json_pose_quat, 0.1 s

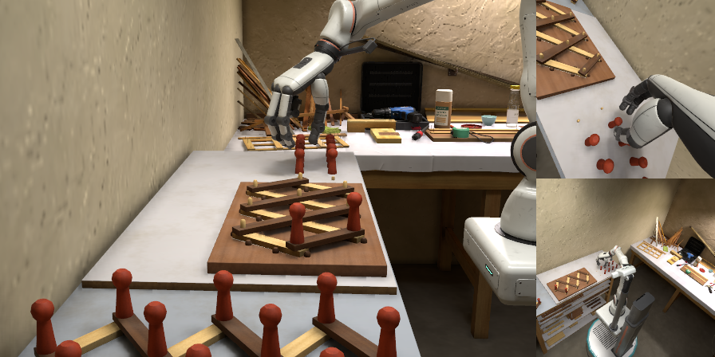R 548 -161 95, 0 0 -100, 87 49 0, 44, tips 21 34 176, 34 99 178, 8 99 178, -14 57 94, -30 56 84. Base. Camera 543 1243 363, 5 -97 -25, -100 -5 -1
{"arm": {"position": [0.548, -0.161, 0.095], "rotation": [0.000, 0.504, 0.864, -0.001], "gripper": 0.044, "thumb": [0.021, 0.034, 0.176], "index": [0.034, 0.099, 0.178], "middle": [0.008, 0.099, 0.178], "ring": [-0.014, 0.057, 0.094], "little": [-0.030, 0.056, 0.084]}, "base": [0.000, 0.000, 0.000]}

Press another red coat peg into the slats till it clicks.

{"arm": {"position": [0.548, -0.162, 0.084], "rotation": [0.004, 0.500, 0.866, 0.001], "gripper": 0.034, "thumb": [0.021, 0.039, 0.176], "index": [0.034, 0.094, 0.178], "middle": [0.009, 0.094, 0.178], "little": [-0.030, 0.056, 0.085]}}
